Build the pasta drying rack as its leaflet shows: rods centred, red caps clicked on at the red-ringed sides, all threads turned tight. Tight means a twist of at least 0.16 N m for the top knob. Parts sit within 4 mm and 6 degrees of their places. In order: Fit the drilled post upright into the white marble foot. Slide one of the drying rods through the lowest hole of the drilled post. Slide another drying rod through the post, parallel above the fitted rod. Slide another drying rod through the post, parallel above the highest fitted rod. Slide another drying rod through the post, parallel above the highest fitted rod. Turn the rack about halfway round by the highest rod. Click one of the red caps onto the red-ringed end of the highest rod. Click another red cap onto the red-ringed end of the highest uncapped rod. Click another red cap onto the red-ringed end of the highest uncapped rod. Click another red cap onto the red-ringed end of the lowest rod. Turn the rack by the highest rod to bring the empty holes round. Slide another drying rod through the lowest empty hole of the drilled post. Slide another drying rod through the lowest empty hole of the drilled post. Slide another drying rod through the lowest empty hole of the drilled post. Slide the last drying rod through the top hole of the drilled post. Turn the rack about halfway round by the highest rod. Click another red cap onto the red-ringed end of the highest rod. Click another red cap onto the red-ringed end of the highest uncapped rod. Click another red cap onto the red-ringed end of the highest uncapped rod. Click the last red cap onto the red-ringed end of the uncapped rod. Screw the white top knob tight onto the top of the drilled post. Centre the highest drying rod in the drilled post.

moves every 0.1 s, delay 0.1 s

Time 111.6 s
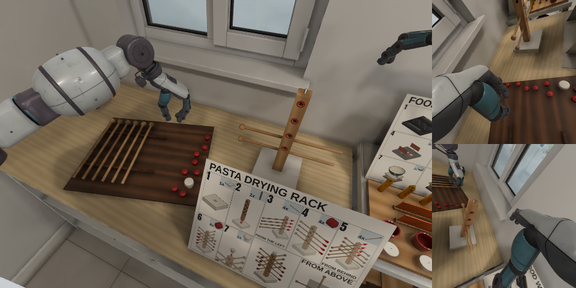C548 R614564350500600501462499592119t521456630i530660631m505660632e665539225 L458628400480598494407479469016t521461653i534423655m509423655e371581317 E517548

L444531511500521501500
L446533511500521501500
L448534510500520501500
L456534509500517500500
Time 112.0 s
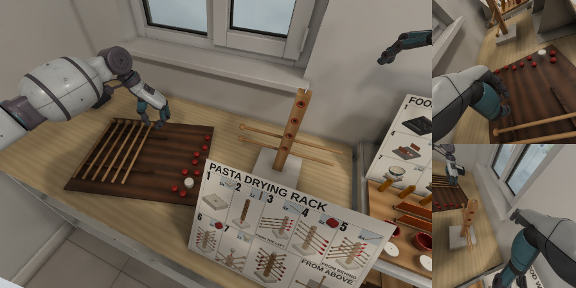C548 R614564350500600501462499592119t521456630i530660631m505660632e665539225 L436640405480598500402480497016t521461653i534423655m509423655e367582312 E517548

L466532507500513501500
L482527504500508501500e503504501
L494521501
L500511500
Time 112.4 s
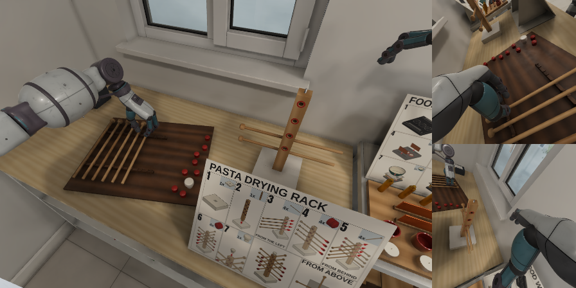C548 R614564350500600501462499592119t521456630i530660631m505660632e665539225 L424652407480598503403480513017t521461653i534423655m509423655e368584312 E517548

hold
L500500500
hold
hold
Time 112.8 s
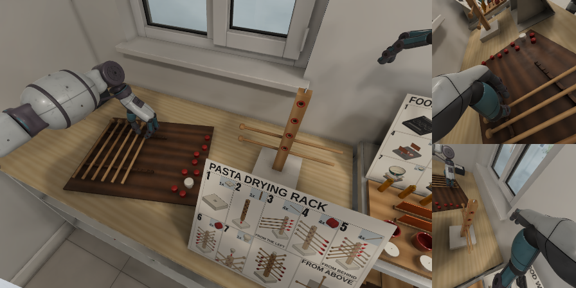C548 R614563350500600501462499592119t521456630i530660631m505660632e665539225 L424654407479598503403479513017t521461653i534423655m509423655e368584312 E517548

L498510498
L497520496
L497525496
L499519499
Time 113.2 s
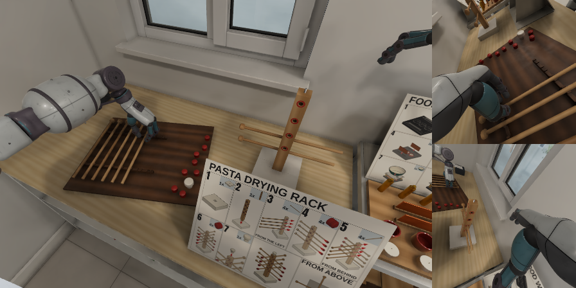C548 R614564350500600501462499592119t521456630i530660631m505660632e665539225 L423659406479598503403479513017t521461653i534423655m509423655e368586311 E517548

L500511500
L500505500
hold
Lt500499500i500502500m500502500
Lt500495500i500505500m500505500
